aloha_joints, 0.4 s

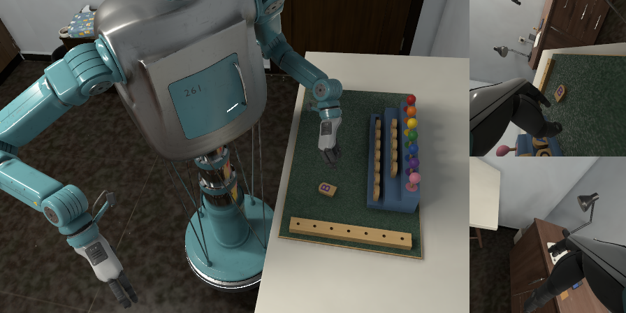R joints -30 69 19 126 48 -57 33, 366 -406 237, 0 0 -100, 100 0 0, 96, tips 15 -12 123, 21 106 124, 4 106 125. L joints -30 15 11 118 49 -49 -78, 307 291 76, 40 19 -90, -56 83 -7, 24, tips 16 -20 125, 15 -74 126, 7 -43 74. Torso joints 465. Camera 861 -284 1086, -58 25 -77, 52 84 -12
[-0.517, 0.269, 0.199, 2.061, 0.847, -0.852, -1.365, 0.25, 0.016, -0.020, 0.125, 0.015, -0.074, 0.126, 0.007, -0.043, 0.074, -0.525, 1.205, 0.334, 2.207, 0.835, -0.993, 0.581, 1.00, 0.015, -0.012, 0.123, 0.021, 0.106, 0.124, 0.004, 0.106, 0.125, 0.465]

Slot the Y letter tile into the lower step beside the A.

[-0.386, 0.158, -0.035, 2.003, 0.415, -0.861, -1.057, 0.25, 0.016, -0.019, 0.125, 0.015, -0.073, 0.126, 0.007, -0.043, 0.074, -0.528, 1.204, 0.339, 2.208, 0.837, -0.994, 0.579, 1.00, 0.015, -0.012, 0.123, 0.021, 0.106, 0.124, 0.004, 0.106, 0.125, 0.465]
